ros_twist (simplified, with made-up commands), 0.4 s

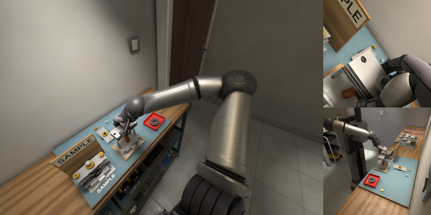R 469 -159 148, 0 0 -100, 95 30 0, 50, tips 13 8 105, 18 69 105, 4 70 105, -10 65 102. Base. Camera 111 -60 584, 54 -51 -67, -69 -73 0

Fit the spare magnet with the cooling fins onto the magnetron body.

twist: {linear: {x: 0.005, y: 0.005, z: -0.064}, angular: {x: 0.00, y: 0.00, z: 0.03}}
gripper: {position: 0.034}
thumb: {thumb_x: 0.000, thumb_y: 0.010, thumb_z: 0.000}
index: {index_x: -0.002, index_y: -0.008, index_z: 0.000}
middle: {middle_x: 0.000, middle_y: -0.003, middle_z: 0.000}
ring: {ring_x: 0.000, ring_y: 0.000, ring_z: 0.000}
cmd_vel: {linear: {x: 0.000, y: 0.000}, angular: {z: 0.000}}
